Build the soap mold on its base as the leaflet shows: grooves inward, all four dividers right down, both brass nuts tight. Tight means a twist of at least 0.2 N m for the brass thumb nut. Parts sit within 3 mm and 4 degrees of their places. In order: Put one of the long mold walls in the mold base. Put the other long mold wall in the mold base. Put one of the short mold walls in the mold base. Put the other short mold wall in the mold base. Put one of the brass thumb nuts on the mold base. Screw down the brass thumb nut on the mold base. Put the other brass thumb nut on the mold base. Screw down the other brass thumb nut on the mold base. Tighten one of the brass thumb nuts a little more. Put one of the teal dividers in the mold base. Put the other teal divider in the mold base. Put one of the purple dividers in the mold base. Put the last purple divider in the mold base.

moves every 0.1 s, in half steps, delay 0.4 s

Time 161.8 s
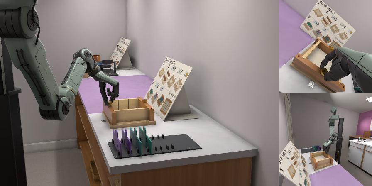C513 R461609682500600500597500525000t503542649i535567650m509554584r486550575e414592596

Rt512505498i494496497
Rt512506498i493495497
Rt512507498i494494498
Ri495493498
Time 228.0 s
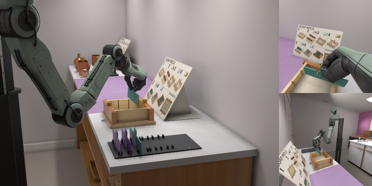C513 R492590680487587548597500525000t520547648i530564650m508565649r486551567e430594584

R502506500
hold
hold
hold
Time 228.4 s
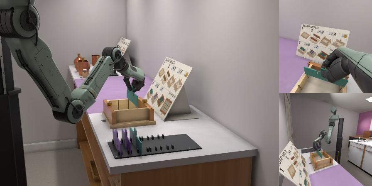C513 R491594688487587548597500525000t520547648i530564650m508565649r486551567e429592589

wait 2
R498502500502502494500
R498504500501506488500
R496504500
R496502500502502498500
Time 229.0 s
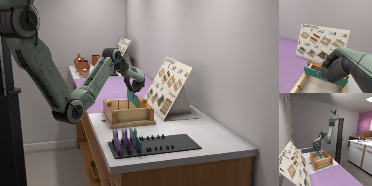C513 R491595688488587548597500525000t520547648i530564650m508565649r486551567e429593588

R500504500
R502506500
R500508500
R500508500
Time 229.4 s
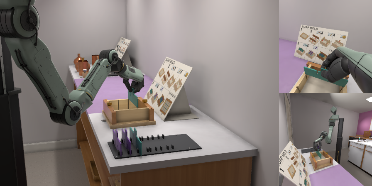C513 R491595689494587549597495522000t520547648i530564650m508565649r486551567e427594587

R500506500
R500504500
R500504500
hold
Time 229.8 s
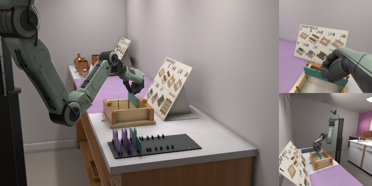C513 R491597689494587550597494522000t520547648i530564650m508565649r486551567e426594587

hold
hold
hold
R500514498
